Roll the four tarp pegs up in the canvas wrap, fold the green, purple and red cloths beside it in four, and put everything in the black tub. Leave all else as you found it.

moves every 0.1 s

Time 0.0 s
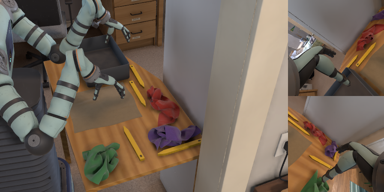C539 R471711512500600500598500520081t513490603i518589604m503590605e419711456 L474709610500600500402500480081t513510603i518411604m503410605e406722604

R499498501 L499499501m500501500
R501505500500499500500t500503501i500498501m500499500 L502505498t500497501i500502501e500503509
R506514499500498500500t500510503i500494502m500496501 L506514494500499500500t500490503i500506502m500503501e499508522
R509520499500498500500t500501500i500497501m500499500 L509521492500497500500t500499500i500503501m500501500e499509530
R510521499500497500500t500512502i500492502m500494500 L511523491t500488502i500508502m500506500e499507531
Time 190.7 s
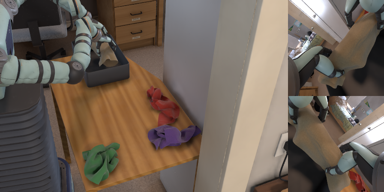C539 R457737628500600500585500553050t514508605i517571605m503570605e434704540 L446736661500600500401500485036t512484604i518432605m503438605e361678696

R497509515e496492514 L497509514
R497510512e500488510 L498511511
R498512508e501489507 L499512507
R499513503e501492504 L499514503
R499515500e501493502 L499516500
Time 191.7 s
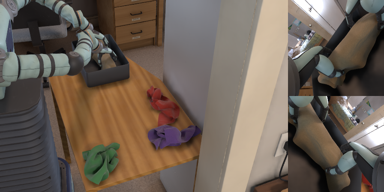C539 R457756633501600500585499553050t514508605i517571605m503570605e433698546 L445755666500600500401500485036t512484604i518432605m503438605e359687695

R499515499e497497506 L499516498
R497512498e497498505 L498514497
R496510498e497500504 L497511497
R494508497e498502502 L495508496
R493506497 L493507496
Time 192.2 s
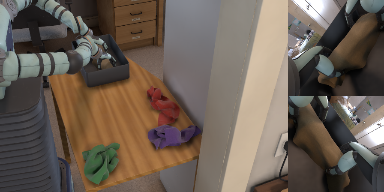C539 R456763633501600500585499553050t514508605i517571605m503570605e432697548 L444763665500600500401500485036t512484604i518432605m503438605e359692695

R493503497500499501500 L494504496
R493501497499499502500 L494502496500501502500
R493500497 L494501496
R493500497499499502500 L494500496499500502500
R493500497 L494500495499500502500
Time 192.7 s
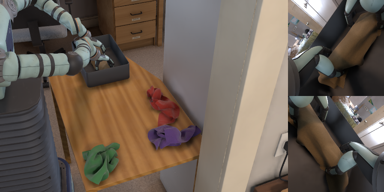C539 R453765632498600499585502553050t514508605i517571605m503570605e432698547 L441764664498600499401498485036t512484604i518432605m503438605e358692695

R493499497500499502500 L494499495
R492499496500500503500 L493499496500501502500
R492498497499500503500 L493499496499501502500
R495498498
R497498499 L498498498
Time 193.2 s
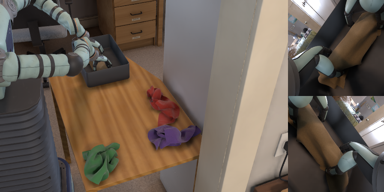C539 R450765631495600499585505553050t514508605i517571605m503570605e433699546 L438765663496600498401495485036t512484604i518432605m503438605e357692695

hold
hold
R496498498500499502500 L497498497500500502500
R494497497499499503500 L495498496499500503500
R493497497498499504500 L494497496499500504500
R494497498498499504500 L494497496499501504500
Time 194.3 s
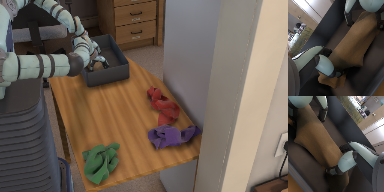C539 R446765629485599495584515552050t514508605i517571605m503570605e433699546 L434764661485599495402484485036t512484604i518432605m503438605e358689695

R493498497498499504500 L495498497498501504500
R493498498499499505500 L494498497499500504500
R494498498499499505500 L494498497499500503500
R496498498 L497498497499501502500
L498498497
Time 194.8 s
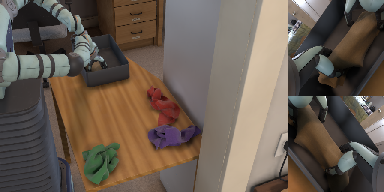C539 R443764628479598493582521552050t514508605i517571605m503570605e433698545 L431764661480598492403479486036t512484604i518432605m503438605e358687696

hold
hold
L501498498
R500498499
Re499496503 L501498499
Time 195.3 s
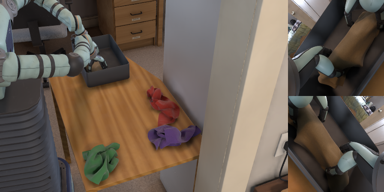C539 R444764628479598493582521552050t514508605i517571605m503570605e433698545 L431764661479598492403478486036t512484604i518432605m503438605e358687696

R500498500 L501498499
R500498500 L501498499t502484497i500514499m500502500
R500498500t500524496m500492499 L501498498t501496500i500506500m500497500
Rt499519498i500486499m500494500 L501498498t501506500i500500501m500493500
R500498499t498507500i500495500m500499500 L501498499i500501500m500494500
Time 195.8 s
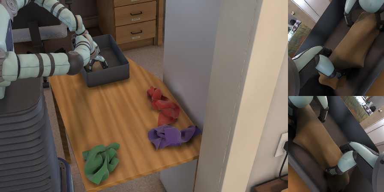C539 R444764629479598493582522552050t515508605i517571605m503570605e433697546 L432764661479598492403478486041t512487604i518431605m503435605e359687695

R500498499t498498500i500502500m500503500e501495503 Lt501509500i500496500m500491500
R500498499t498497500e501493504 L500498499t500508500i500494499
Ri501502500m500504500 L500498499t500507500i500495500
Lt500503500
Lt500499500i500501500
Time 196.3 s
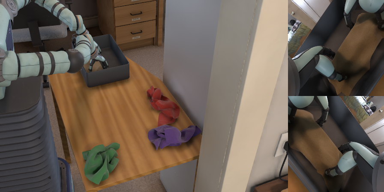C539 R445764629479597493582522553056t513505605i518574605m503573605e434695547 L433764661479597492403478487059t513497604i518426605m503427605e359688695

Rt500497500i500503500m501506500 Lt500501500i500498500m500497500
Rt500496500i500504500m501507500 Lt500502500i500497500m500496500
R500498499m500507500 L500498499
Ri500501500
Rt500497500i500503500m500507500 Lt500502500i500498500m500498500
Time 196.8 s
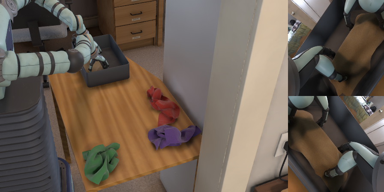C539 R445764629479597493582522553065t513501605i518578605m504579605e434695547 L433763661479597492403478487063t513499604i518423605m503423605e359688695

Rt500496500i500504500m500508500 Lt500504500i500495500m500495500
Lt500504500
Rm500506501
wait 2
Rm499503500
hold
Rm499502500
hold
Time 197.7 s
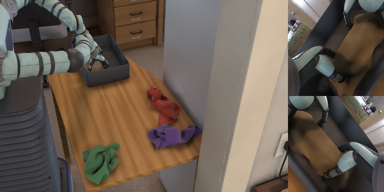C539 R445763629479598493582521553073t512497605i518581605m504583605e434695547 L433763661479597492403478487072t513503604i518418605m503418605e359688695

Rt500499500i500501500 Lt500501500
R500497498 L500494499
R500492499t500499500m499503500 L500490500i500499500m501499500
R500484499m500501500 L500484500
R501478499t500499500i500501500m500499500 L501479499t500501500i500498500m500498500
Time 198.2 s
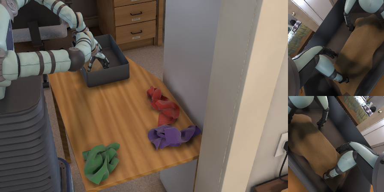C539 R445759629479597493582522553075t512496605i518583605m503585605e435693546 L433759661479598492403478487074t513504604i518417605m504417605e359685696

R501476499 L501475499i500499500
R501474500 L502474499
R503473500 L503473501
R504473500m500499500 L503473501
R504471501 L505471501
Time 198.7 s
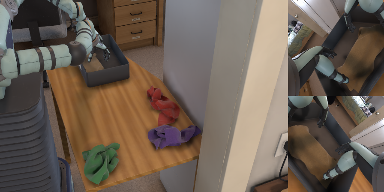C539 R447745630479597493582522553076t512495605i518584605m503584605e437686546 L435745662479597492403478487076t512505604i518416605m503416605e358678696

R505469501 L506469501
R507467501 L506466502
R507467501 L506467501
R503478500 L504479500
R500492500 L501492499
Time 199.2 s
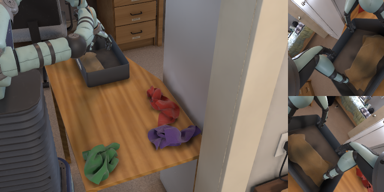C539 R450732631479597493582522553076t512495605i518584605m503584605e438678546 L438731663479598492403478487076t512505604i518416605m503416605e359671696

hold
hold
hold
hold
R499498497 L500498498
hold
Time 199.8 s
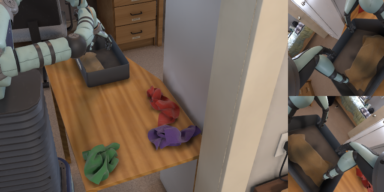C539 R450732631479597493582522553076t512495605i518584605m503584605e438678546 L438731663479597492403478487076t512505604i518416605m503416605e359671696

R499499497
hold
hold
R500498499 L499498498
R503500500500499499500t500501500i499499500 L501500499t500497500i500501500m500501500
R507503501501498499500t500506501i499496501m500498500 L506504501t500491502i500505501m500503501
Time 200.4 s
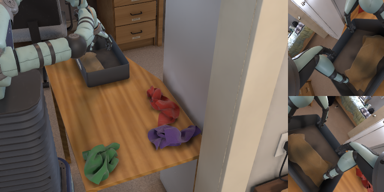C539 R450732630479597492582522553076t512495605i518584605m503584605e438678546 L438731663479597492403478487076t512505604i518416605m503416605e359671696

R510506502502497499500t500501500i500498500 L509506502t500497500i500502500
R511507503502496498500t500503500i500496500m500495500 L509507502t500496500i500504500m500506500
R510508502501496498500t500507500m500495500 L509507501500501499500i500503500
R510507502501496498500t500503500i500496500m500495500 L508507501t500497500i500504500m500505500
R509507502502496498500t500506500i500492500m500495500 L507508502t500496500i500504500m500505500
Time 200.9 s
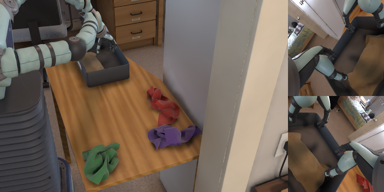C539 R457737632482598493578518559063t512502605i518578606m503578605e437682547 L444736664479598492403479488063t513498605i518423606m503423605e363676696

R508508501502496498500t500501500i500496500m500495500 L506508501501500499500m500505500
R507509500502496498500t500506500i500493500m500495500 L505508501t500492500i500508500m500505500
R506509501502496498500t500508500i500496500m500495500 L504509500500501499500t500497500i500504500m500505500
R505509500502496499500i500491500m500494500 L503509500t500493500i500507500m500505500
R503509500501496498500t500508500i500496500m500495500 L502509500t500497500m500505500
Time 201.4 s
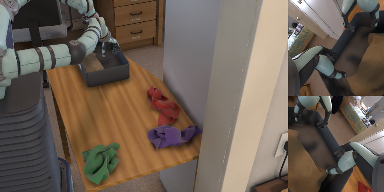C539 R461742634485599495574514566046t512510605i518568606m503570605e436686547 L447742665480598493403480489048t513491605i518430606m503431605e366680695

R502509500501497498500t500508500i500495500m500495500 L501510499t500492500i500509500m500505500
R501510499t500503500i500495500m500495500 L500510499t500497500i500505500m500505500
R501511499t500504500i500494500m500495500e496504505 L500510499t500492500i500506500m500505500
R500511499t500505500i500494500m500495500e495502506 L500511499t500496500i500506500m500505500
R501511499t500506500i500494500m500495500e495502506 L500512499t500496500i500506500m500505500
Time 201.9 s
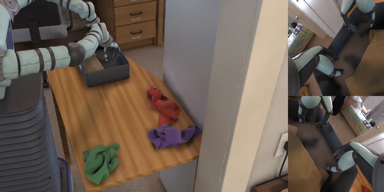C539 R463749634487599495572513568030t513518605i517560606m503562605e434689548 L448749666480598493403480489031t513482605i518440606m503439605e367684694

R500512499t500506500i500495500m500494500e495501507 L500512499t500495500i500506500m500505500
R500513499t500507500i500494500m500494500e494503507 L499513499t500495500i500506500m500505500
R500512499t500506500m500494500 L499512499t500494500m500505500
R500512499t500507499i500494499m500494499 L499512499t500494500i500506500m500505500
R499512499m500494499 L499512499t500494500m500505500
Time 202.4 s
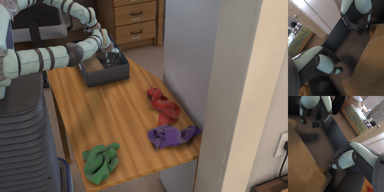C539 R463757635487599495572513568012t513527605i517551606m503553605e432691551 L448756666480598493403480489016t513475605i518448606m503446605e367689693

R499512498m500499500 L499512499t500494500m500505500
R498513498t501508498i500496499m500499500 L498513499t500495498i500504498m500502499
R496512498t500501500i500499500m500499500 L497512498t501490497i500507498m500503499
R496509497t500502499i500499500 L497509497t500498500i500501500m500501500
R495506496t501508497i500495498m500496499 L496506498t500495499i500503500m500502500
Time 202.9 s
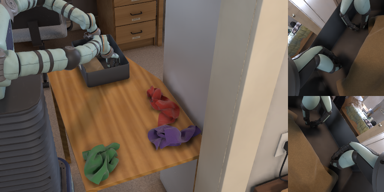C539 R463764634487599495572513568003t513533604i517547605m503550605e429696553 L447764665480598493403480489000t513466603i518455605m503451605e367693693

R494501496t500499500i500501500m500501500 L495501498t501490496i499506497m500503498
R493498496t500504499i500498500m500499500 L494498497t499503500i500498500m500501500
R493498496t500503499i500498500m500499500 L494498497t500505502m500500501
R492498496t501509497i500494498m500497499 L493498496t500505502
R490498496t499495502i500502501m500499501 L493498496
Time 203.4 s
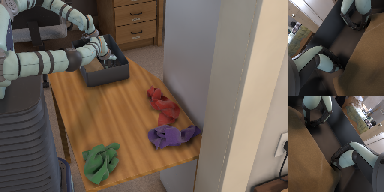C539 R460765633487599495572513568000t513537602i518545604m503548604e431696550 L444765664481598493403480488003t513468604i518453605m503452605e366693693

R490498495m500500501 L492498496
R489498494t500494502 L491498496
R488498494e505496496 L490498496
R487498494 L490499496
R486498494 L489499495
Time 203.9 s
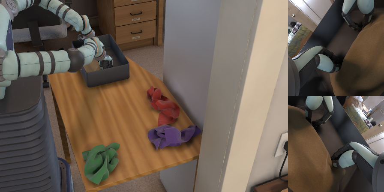C539 R454765631487599495572512568003t513532605i518548606m503548605e434694546 L440765663481598493403480489004t513469605i518453605m503452605e363692694

R485498494 L489498495
R488498495 L491498496
R494498497 L495498497
hold
hold
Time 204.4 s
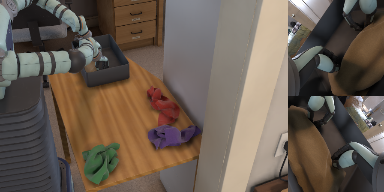C539 R449765629487599495572512568003t513532605i518548606m503548605e436694545 L437765661481598493403480489004t513469605i518453605m503452605e361691695

hold
hold
R504497500 L505496501
R510495502 L510494503
R511492503 L510492503e508496499
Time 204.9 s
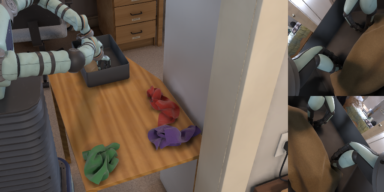C539 R452764630487599495572513568004t513531605i518548606m503548605e435694545 L439764663480598493403480489004t513469605i518453605m503452605e362691694

R508488502t500499500i500501500m500501500 L508489502t500501500i500498500m500499500
R504482501 L504483500
R503476499t500498500i500502500m500502500 L502476499t500502500i500498500m500498500
R502467498 L501467499
R501461497t500498500i500502500m500502500 L501461499t500502500i500498500m500498500
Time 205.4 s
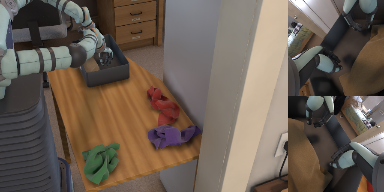C539 R455752631487599496572512568007t513529605i518550606m503549605e437688545 L442751663481598493403480489008t512471605i518451605m503451605e363684695

R501460497 L501459498
R501460495t500498500i500502500m500502500e507475495 L502460496t500503500i500497500m500497500
R504462487t500497500i500503500m500503500 L504462489t500503500m500497500
R506465477t500498500i500502500m500502500 L506463482i500498500
R508469467t500496500i500504500m500504500 L507469478t500504500i500496500m500496500
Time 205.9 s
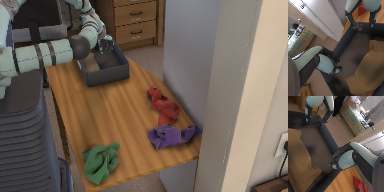C539 R457732624488599496572512568014t512526605i518553605m503553605e443675537 L444731658481598493403480489015t512474605i518447605m503447605e365675695

R509475460t500498500i500502500m500502500 L507476478m500497500
R508482459500502500500t500496500i500503500m500504500 L504486486
R507488460500505499500t500498500m500502500 L500495495
R506492460500506498500t500497500i500503500m500503500
R506493460499505498500i500502500m500501500 L498499499500501499500t501501500i500499500m500499500
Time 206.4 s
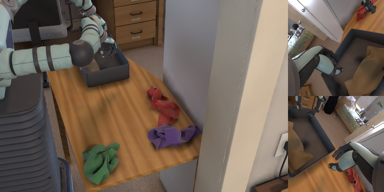C539 R462724603490599497577510563022t512522605i518557605m503557605e449667516 L446727654481598493403480489020t512477605i518444605m503444605e369674694

R507493458499505499500t500497500i500503500m500502500 L500498496501503498500
R507494456500506499500 L501497491501505497500t500502500i500498500m500498500
R507495455500506498500t500497500i500502500m500503500 L502495485501505497500t500502500m500498500
R507495455500505498500 L503494479501505497500t500503500i500498500m500497500
R507495456500505498500t501498500i500502500m500502500 L504494473500506497500m500498500
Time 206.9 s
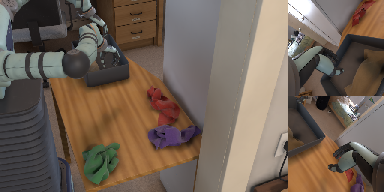C539 R466722582493600499583507556028t512519605i518560605m503560605e448664495 L447725648485599496401485496025t513479605i518442605m503442605e371675694

R507496456499506498500t501498500 L505494468500506497500t500503500i500498500m500498500
R506496456499506499500t500498500i500502500m500502500 L506493464501506496500i500498500
R506496456500505499500t500498500i500502500e486493462 L507492461501506496500t500502500i500497500m500498500
R506496456500505498500t500498500i500502500m500502500 L508492459500506496500t500502500m500498500
R505497457500506498500t500498500m500502500 L508492457500506496500t500502500i500498500m500497500
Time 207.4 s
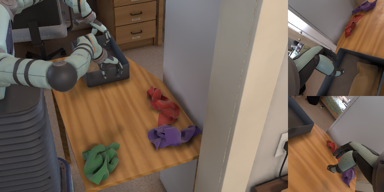C539 R470720556496600500589503546034t513516605i518563606m503563605e441660474 L452722626492600498401492509032t512483605i518438605m503438605e384679688

R505497459500506498500t500497500i500502500m500502500 L508493456500506497500t500502500i500498500
R505497460500505498500 L508493456500506497500t500503500i500498500m500498500
R505498461500505498500t500498500i500502500m500502500 L507494457501506496500i500498500
R505499462500505498500t500498500i500502500 L507494459501505496500t500503500i500498500m500498500
R504499463500505499500m500502500 L507495462500505496500i500498500m500498500
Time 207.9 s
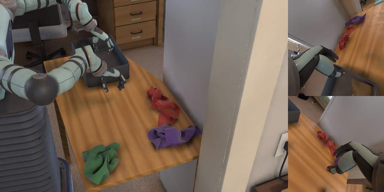C539 R474720534500600501593499537039t512513605i518565606m503565605e430660457 L457719603498600500402498519038t512486605i518435605m503435605e401682676

R503499465499504500500t500498500i500502500 L506497464500506497500t500502500i500498500m500498500
R502499465499503500500 L505498467500507498500
R502500466500503500500m500501500 L505499469499508499500t500502500i500498500m500498500
R502501466500503500500t500499500i500501500 L504499470499508499500m500499500
R502501466500503500500t500499500i500501500m500502500 L504500470500508499500m500499500
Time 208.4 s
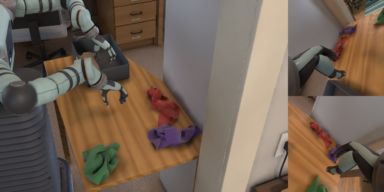C539 R476721514500600501595500531043t512512605i518567606m503567605e417658446 L461719584500600500405500533043t512488605i518433605m503433605e412684663

R501501467499503500500 L504500469500508500500m500499500
R500502468499503500500t500498500i500501500 L503500470499508500500t501501500i500499500m500498500
R499503468500502500500i500501500 L503501471499508500500
R499503468500502500500i500502500m500501500 L503502471500508499500t500502500i500498500
R499503468500503500500 L503502471500509499500
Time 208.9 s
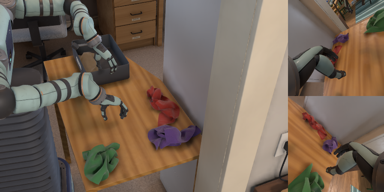C539 R476723498500600501596500527046t512510605i518568606m503569605e405656439 L463721569500600500411500545045t513489605i518432605m503431605e419686650

R498504469500503500500t500499500m501502500 L503503471499509500500t500502500i500498500m500499500
R498504470500503500500 L502503470499508500500
R498505470499503500500t501498500i500501500 L502503471500508499500t500502500m500498500
R498505471499503500500m500501500 L502504472500508499500
R497505473500503500500 L502504474499507500500t500501500
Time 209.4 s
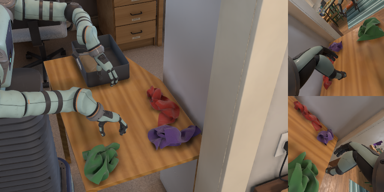C539 R476726480500600500598500522049t513508605i518570606m504570605e396654436 L465723553500600501419500559049t513492605i518430605m503430605e423688637

R497502484 L501502484499504500500
L499499495
R499498502
hold
hold
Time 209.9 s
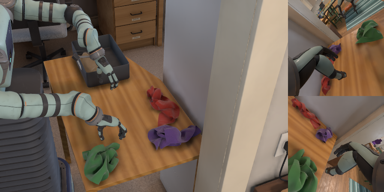C539 R475727476500600501598500520050t513508605i518570605m504571605e394653436 L466724548500600500421500562050t512492605i518430605m503429605e423689633

hold
R499498501 L498498501
R499498502 L498498503
R499498503
hold
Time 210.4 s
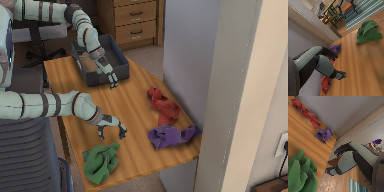C539 R476727477500600501598500520050t513508605i518570605m504571605e395654436 L465724549500600500421500562050t512492605i518430605m503429605e423689634

hold
hold
L496502486497501496500t500498500i500501500m500501500
L494505473495502493500t500494500i500504501m500502500
L492506469494502493500t500499500i500501500m500501500
L492506469494501493500t500493500i500505500m500503500
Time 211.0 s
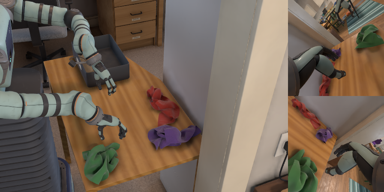C539 R476727477500600501598500520050t513508605i518570606m504571605e395654436 L464726539507600494423509563045t513489605i518432605m503431605e423693628

L493507471493501492500t500499500i500502500
L493508473493502492500t500497500i500502500m500501500
L494508474493502492500t501491498i500507499m500504499
L494509475494501493500t500497500i500503500m500505500
L494510476494501493500t500497500i500503500m500503500
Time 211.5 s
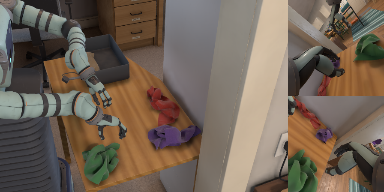C539 R476727477500600501598500521050t513508605i518570605m504571605e395654436 L462731523520596482427527563032t513481604i518439605m503435605e420702619

L495510477493502492500t500501500
L495510479493502492500t500499500m500501500
L495510480494501493500t500493499i500505499m500503499
L495510481495501494500t500501500i499500500m500501500e494508486
L495511482495501495500t500496500i500503500m500502500e498500486
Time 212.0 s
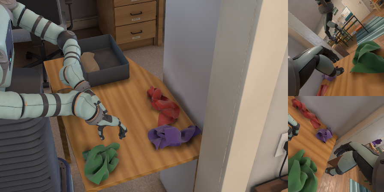C539 R476727477500600501598500520050t513508605i518570605m504571605e395654436 L460738511532590471433543561027t513479604i518441605m503438605e416710611

L496511483495501495500t500503501i500498501e498498486
L497513484496501495500i500499500m500502500e497500485
L497514485496501496500t500502500i500499500e496501484
L497514486496500496500e495502484
L497513487496500496500e494503484
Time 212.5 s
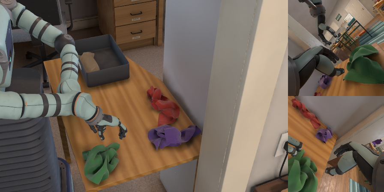C539 R476727477500600501598500520050t513508605i518570605m504571605e395654436 L459746501539585464438553558028t513481604i518440605m503440605e414710603

L497513488496501496500e494504485
L498508494e496502490
L499501499499500499500e498500496
L499498501
hold
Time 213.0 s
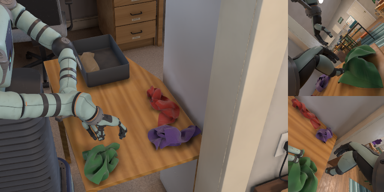C539 R476727477500600501598500521050t513508605i518570605m504571605e395654436 L459750498542582460441558556028t513481604i518440605m503440605e412711600

hold
Le497506499
Le493512499
L500501500
L503508497
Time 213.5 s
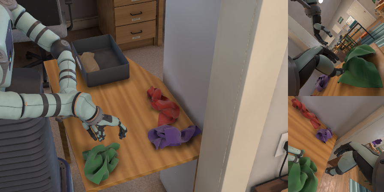C539 R476727477500600501598500520050t513508605i518570605m504571605e395654436 L459751497542582460441558556028t513481604i518440605m503440605e410714599

L505513494e496496484
L506512494e498493484
L505509496
L503506498
L501502499
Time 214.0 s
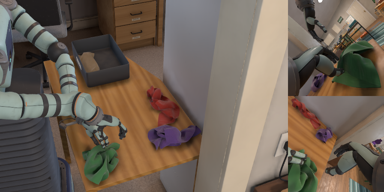C539 R476727477500600501598500520050t513508605i518570606m504571605e395654436 L462757494542582460441558556028t513481604i518440605m503440605e408713593

hold
R498498501
Lt500499500i500501500m500501500
L499499501t500496500i500504500m500504500
Li500504500m500504500
Lt500496500i500504500m500504500
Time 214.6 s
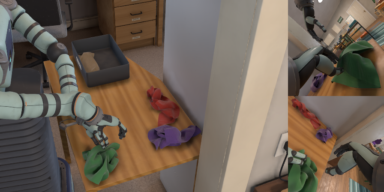C539 R475727477500600501598500520050t513508605i518570605m504571605e395654436 L463757494542582460441558556022t513478604i518444605m503444605e408713592

Lt500496500i500504500m500504500
Li500504500m500504500
Lt500497500i500504500m500504500
Lt499497500i500505500m500505500
Lt499496500i500505500m500505500
